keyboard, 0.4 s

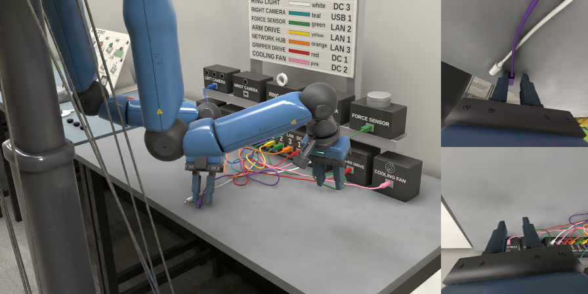R 225 518 1043, 19 94 29, -84 0 55, 34. L -80 637 1207, -11 88 -46, 97 0 -23, 26. Base. Camera 654, -2 38 93, 100 5 0

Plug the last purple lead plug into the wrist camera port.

L> r2 k12 j3
